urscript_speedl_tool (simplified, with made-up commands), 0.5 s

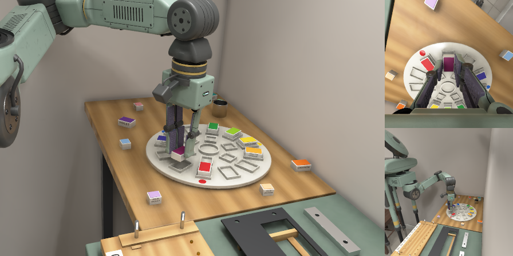R 11 378 714, -1 100 0, -80 0 60, 23. Camera 438, 4 43 90, 100 -8 0

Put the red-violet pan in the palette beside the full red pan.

speedl(in_tool([0.001, -0.002, 0.006, 0.00, 0.01, 0.01]), a=5)
rq_move(217)
